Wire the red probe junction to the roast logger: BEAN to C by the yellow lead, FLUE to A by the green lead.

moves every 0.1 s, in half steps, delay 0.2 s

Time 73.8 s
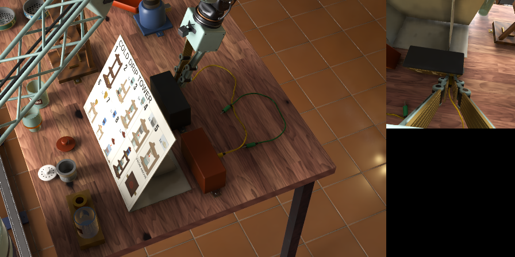C552 R488880597465593485460500592012e455726543

R503502501
hold
hold
R501502502501502497518
hold
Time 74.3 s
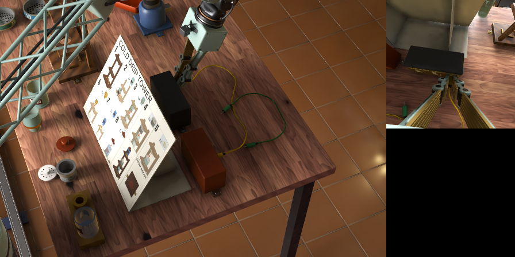C552 R488880597464592484460500592012e456728544

R501502502500500500500
hold
hold
hold
hold
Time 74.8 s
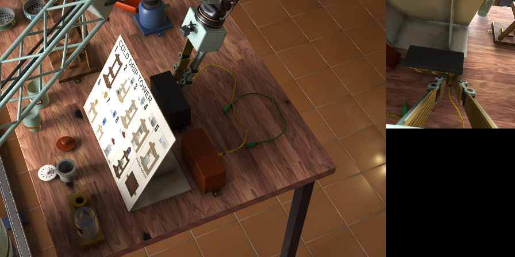C552 R488880597464592484460500592030e456728544

hold
R508484503500500500491
R519468503
R538454488
R557456470500502500500
R571472447502504499500
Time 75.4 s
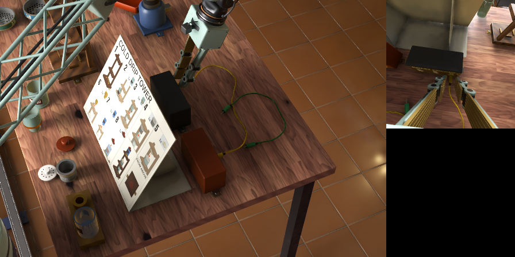C552 R491875597464592484460500592021e456726542

R576490427502504499500
R579498418500504500500
R579498420499504498500
R580498421
R577498420499502498500
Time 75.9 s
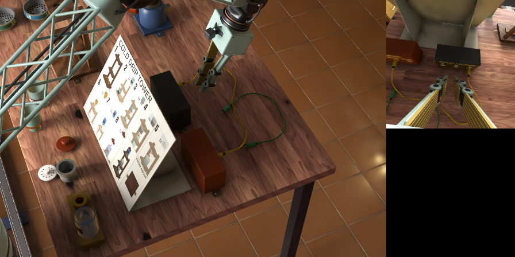C552 R511870580464592487464499593021e468724528

R577500420499504498500
R577500419498504496500
R577498420498504496500
R576500421
R570512428499502498500
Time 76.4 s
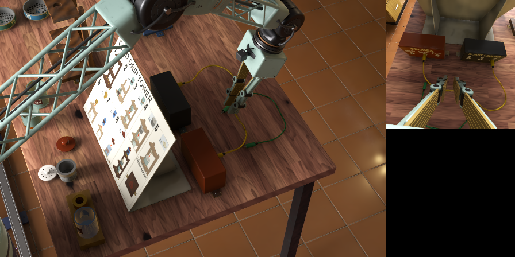C552 R532870558464593489467499594021e480727514

R555524438497502499500
R531538459497502497500
R508546482
R498534494
R497518499
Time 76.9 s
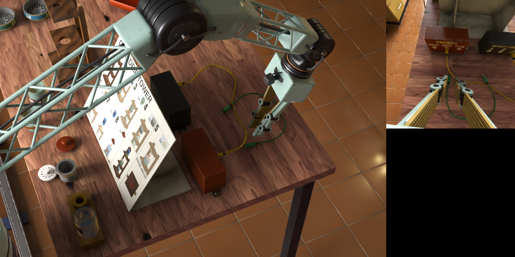C552 R546875542464593489470499595021e488734506

R498506501
hold
hold
hold
R497512499
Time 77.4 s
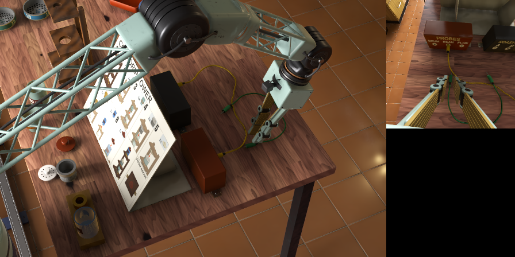C552 R545879542465593488469500595021e488735507

R496524500
R495530498
R496528500
R496524500
R496522500
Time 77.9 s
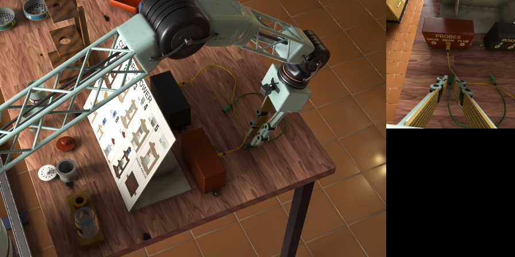C552 R544884542465593488469500595021e489737507

R497512499
hold
hold
hold
R500500500500500500479
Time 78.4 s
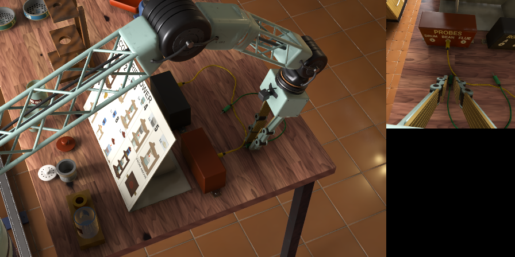C552 R544887542465593488469500595021e489739507

hold
hold
hold
hold
hold
hold
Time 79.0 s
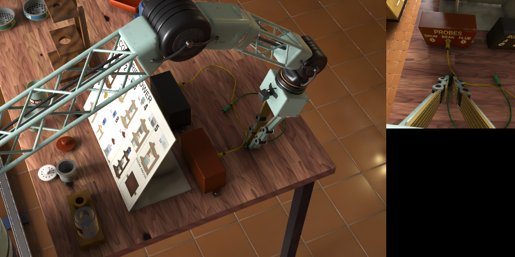C552 R544887542465593488469500595012e489739507

hold
R510496502
R519488505
R518476506
R508464503
R486460504502498499500
R463464505500496500500
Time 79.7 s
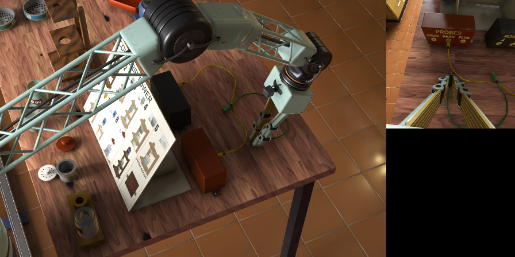C552 R547883543465593488469500595012e489738507

R437482509500492500500
R420500511498488501500
R422508506498488501500
R439506499498492501500
R452504494
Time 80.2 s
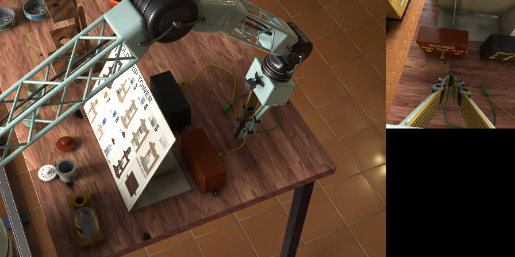C552 R530879545468594486462500592012e480724511

R459504491
R466502490
R475502491
R482500492
R490500496
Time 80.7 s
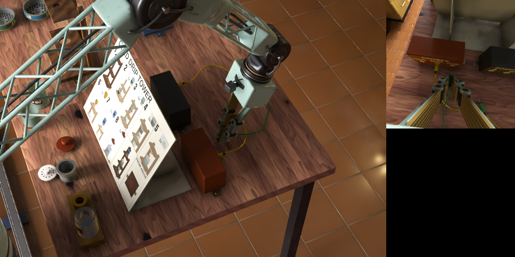C552 R520880543468593486461500592012e476718511

hold
hold
hold
R495500498
R487500495
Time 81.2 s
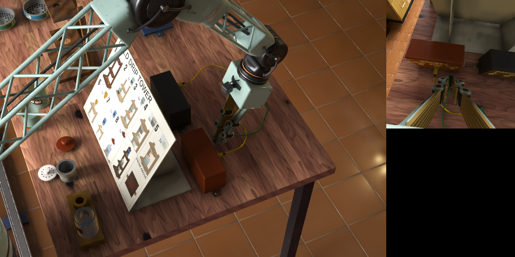C552 R518880542467593485461500592012e476717511

R484498493
R487498495
R484500493
R484500492
R479500491
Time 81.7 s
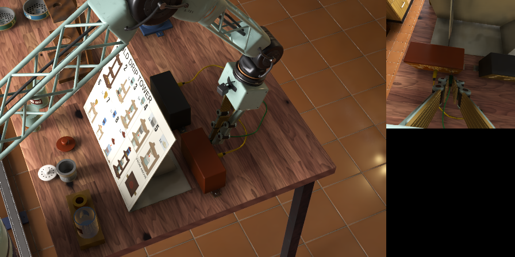C552 R515880541467593486461500592012e474715511

R479500491499500503500
hold
R489500494
hold
hold
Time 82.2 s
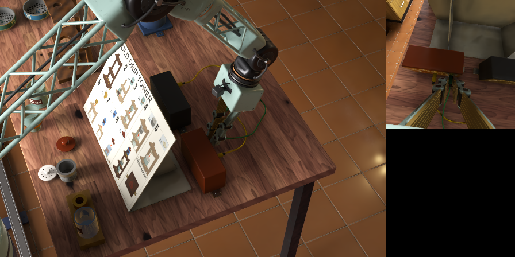C552 R513880539468594486461500592012e473712510

R495502498
R497502499
R500502500
R503502501
hold
hold
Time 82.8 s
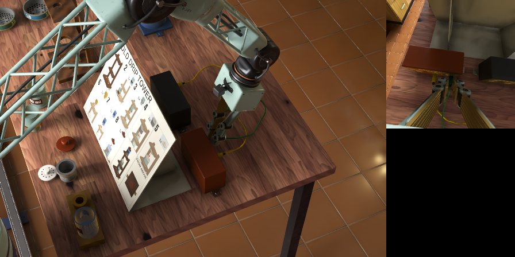C552 R513880540466593485461500592012e474714510

R501502502502500499518
hold
hold
hold
R502498499
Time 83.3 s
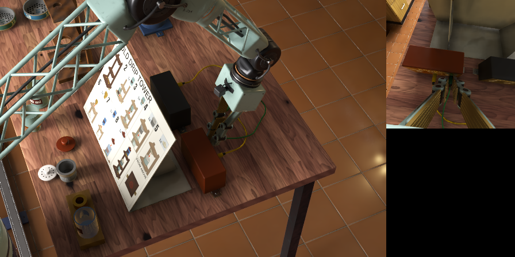C552 R513880540466593486461500592022e474714510

hold
hold
hold
R506488504500500500491
R512472508
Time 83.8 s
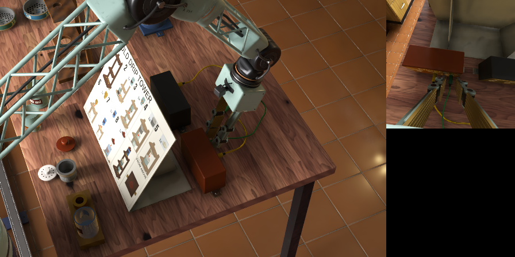C552 R513880540466593486461500592030e474714510

R522458521499498498500
R528456536500494500500
R530470563500482500500
R528490584500474500500
R525502596497470499500
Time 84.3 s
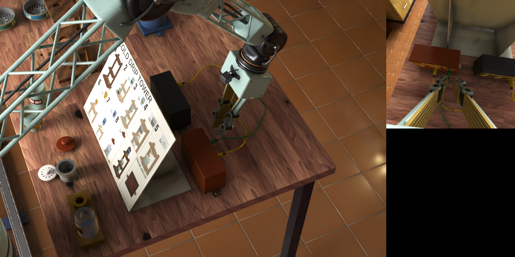C552 R519870548468593484455499589021e472714513

R525504598499468498500
R525504598502468499500
R525508591502470499500
R517524573501478497500
R509538548501484497500
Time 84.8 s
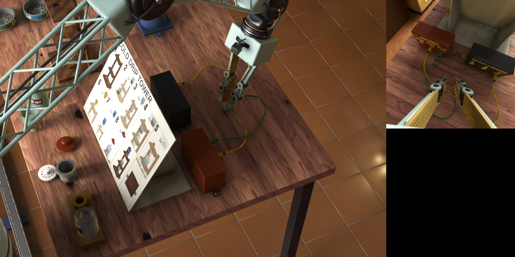C552 R526870573473593475432500573021e470731531

R503542523
R499540507
R497528499
R499516498
R499506498
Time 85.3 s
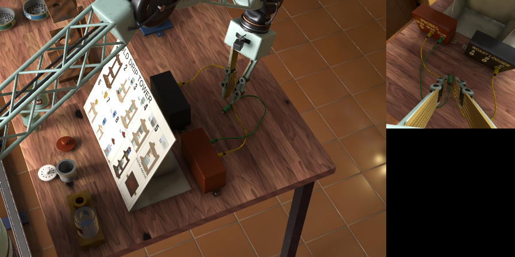C552 R527880580475593473427500568021e471741536

hold
hold
hold
R496510495
R489522489
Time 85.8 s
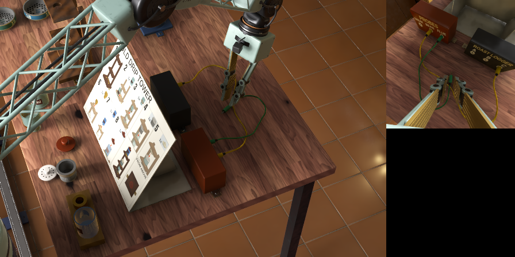C552 R527881580476593474427500568021e471741536

R488528488
R491526489
R495520493
R497512499
R502506504
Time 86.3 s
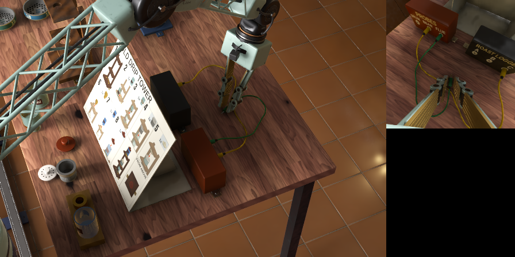C552 R525887577476593474427500568021e471741536

R504502505
R508502508
R508502510
hold
R503502501
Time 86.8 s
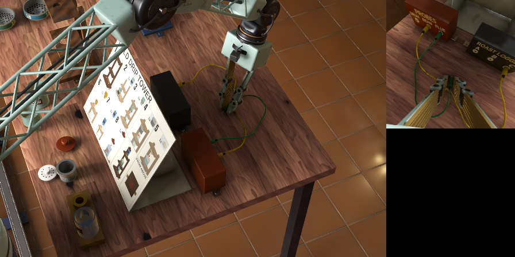C552 R526887579476593474427500568021e471744537

hold
hold
R502500504
R503500507500504500500
R506500508
R505500507502504499500
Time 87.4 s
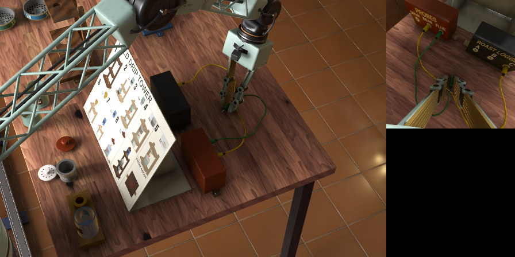C552 R526887579476593474427500568021e472745537

R502500504
R501500502500502500500
hold
hold
hold
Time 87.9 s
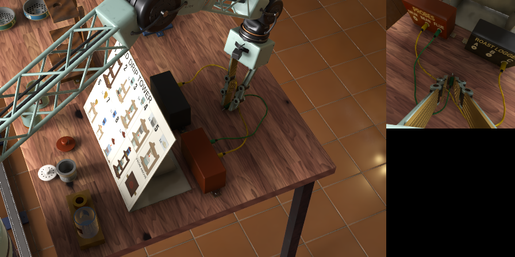C552 R527888581475593475429500571021e472746537

R500500500500500500479
hold
hold
hold
hold
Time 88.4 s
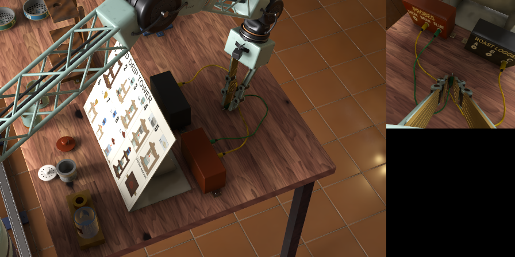C552 R527888581475593475429500571012e472746537

hold
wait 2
R497484499
R492470497
R482458494500506500500
R474460494500512500500
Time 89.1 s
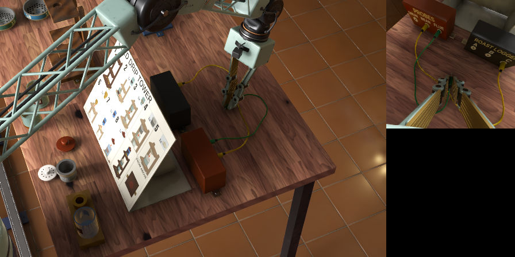C552 R527884580475594475429500571012e471743537

R467472494501522502500
R465492495499530503500
R465506493499534503500
R466506492501534502500
R470502491501528502500
